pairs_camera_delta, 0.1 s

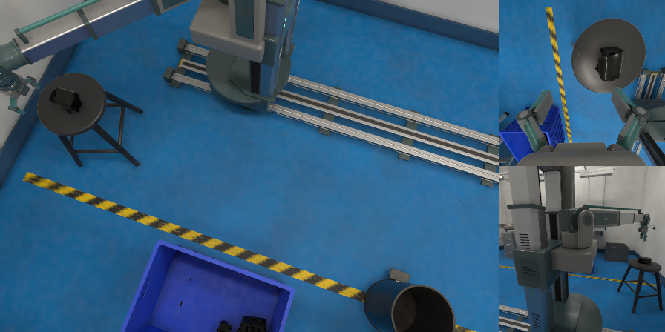R -791 -239 1245, -9 25 96, 34 -90 27, 96. Base. Camera 1807, -1 -26 -97

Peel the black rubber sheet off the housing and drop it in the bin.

position x=+1 y=-2 z=+3 rotation rx=+0.0 ry=-1.1 rz=-0.2
